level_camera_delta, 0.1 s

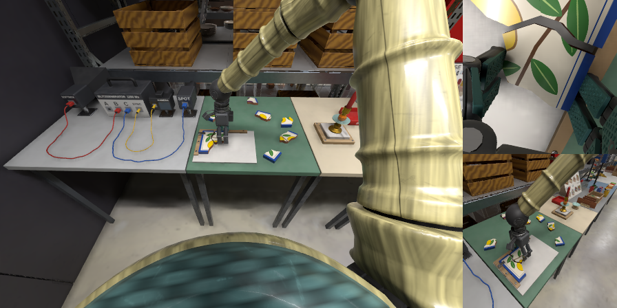R -39 543 616, 1 100 1, 2 -1 100, 78. Camera 576, 0 74 67, 100 0 0

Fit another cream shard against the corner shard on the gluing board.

R493502504500500500486
